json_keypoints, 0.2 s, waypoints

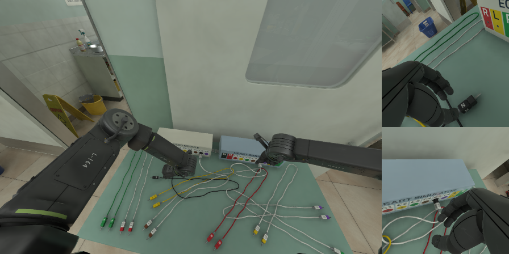R 433 -312 172, 1 30 -95, 48 -84 -26, 19, tips 12 23 104, 19 55 105, 5 55 105, -9 34 55, -18 33 50. L 435 103 48, 14 -2 -99, -12 -99 0, 20, tips 12 -23 104, 20 -55 105, 5 -55 105, -9 -33 56, -18 -33 50. Base. Camera 135 -1 694, 70 0 -71, 1 -100 0
{"right": {"points": [432.0, -348.1, 286.6, 423.8, -295.3, 177.4, 442.8, -328.3, 167.1], "thumb": [12.2, 23.0, 104.4], "index": [19.4, 54.8, 104.8], "middle": [5.0, 55.2, 105.1], "ring": [-8.5, 34.0, 55.4], "little": [-18.1, 32.6, 50.1]}, "left": {"points": [418.7, 105.4, 166.5, 432.9, 83.5, 47.8, 437.8, 122.7, 47.7], "thumb": [12.2, -22.9, 104.4], "index": [20.1, -54.7, 104.9], "middle": [5.1, -55.4, 105.3], "ring": [-8.6, -33.4, 55.6], "little": [-18.1, -32.8, 50.1]}, "base": [0.0, 0.0, 0.000]}

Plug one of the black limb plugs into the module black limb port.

{"right": {"points": [432.0, -348.0, 286.7, 423.7, -295.1, 177.5, 442.9, -328.4, 167.1], "thumb": [12.4, 23.1, 104.4], "index": [19.4, 54.7, 104.8], "middle": [5.1, 55.1, 105.1], "ring": [-8.6, 34.0, 54.8], "little": [-17.5, 32.6, 49.4]}, "left": {"points": [428.6, 102.2, 155.0, 444.6, 81.9, 36.2, 446.0, 121.0, 36.2], "thumb": [12.1, -23.0, 104.5], "middle": [5.1, -54.7, 105.3], "ring": [-8.6, -33.4, 55.7], "little": [-17.6, -32.7, 49.9]}, "base": [0.1, 0.0, 0.000]}
